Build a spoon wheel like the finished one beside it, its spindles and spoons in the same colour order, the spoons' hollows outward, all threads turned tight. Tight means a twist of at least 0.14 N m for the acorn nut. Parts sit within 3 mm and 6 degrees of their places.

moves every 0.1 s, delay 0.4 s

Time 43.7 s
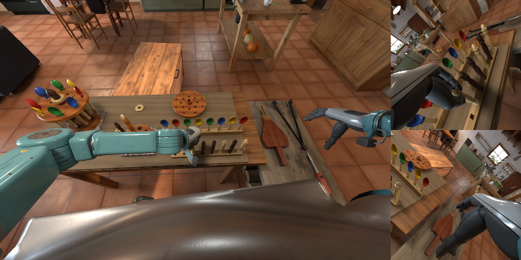C558 R608604313500600500487500599096t515488623i521606624m504606625e619576222 L497635315500600500450500413013t515470625i521442626m504442626e412578284

L484487508500504499500e482483501
L472487515500507499500m500504498
L463485520500509500500
L458483523500510500500
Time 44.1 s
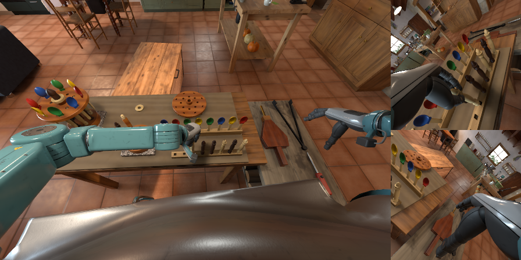C558 R608604313500600500487500599096t515488623i521606624m504606625e619576222 L497628316500600500450500414011t515467624i522442626m504441625e411575285

L456483524500510500500
L455483524500510499500t501488497i499508497
L455485525500510499500t501487496i499509497m500505498
L454486525500510500500t502485495i499510496
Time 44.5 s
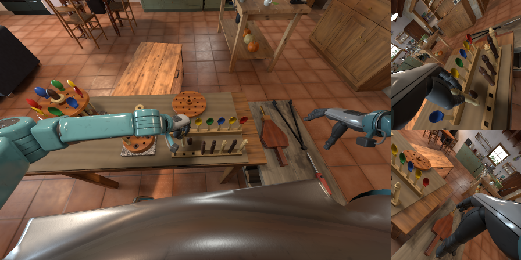C558 R608604313500600500487500599096t515488623i521606624m504606625e619576222 L484622322500600500441500419011t515467624i522442626m504441625e401567284

L454488525500511500500
L454490524500512500500
L453494522500513499500
L451497519500513499500
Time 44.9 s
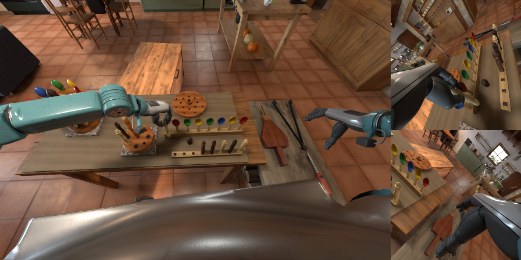C558 R608604313500600500487500599096t515488623i521606624m504606625e619577222 L465616333501600500430501429010t515467624i522442626m504441625e388555279

L450503512500512500500
L450508506500512500500
L451512499500511500500e496507493
L455514495500509500500e496505492
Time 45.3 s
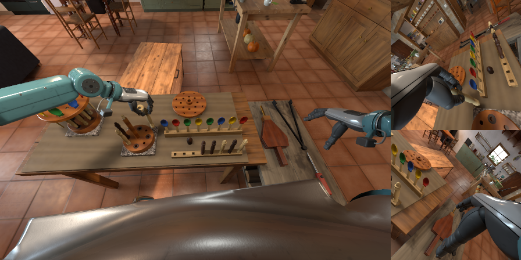C558 R608604313500600500487500599096t515488623i521606624m504606625e619577222 L445612343502600500419502442010t515467624i522442625m503441625e382549274

L467513495500507500500e498505495
L480512496500505500500t501491497i499507497m501504498e500505498
L491507498
L497502499500501501500i499507498
